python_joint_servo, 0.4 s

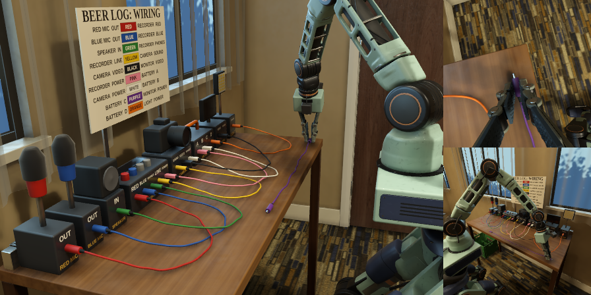R joints 27 36 -27 107 5 24 37, 344 -457 30, 1 -35 -94, -100 -1 0, 11. Torso joints 280. Base. Camera 87 1077 480, 35 -89 -30, -93 -35 -3
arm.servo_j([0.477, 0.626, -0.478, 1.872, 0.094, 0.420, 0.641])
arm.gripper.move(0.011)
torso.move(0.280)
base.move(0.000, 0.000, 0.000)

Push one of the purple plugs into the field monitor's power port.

arm.servo_j([0.513, 0.568, -0.382, 1.788, 0.054, 0.501, 0.468])
arm.gripper.move(0.000)
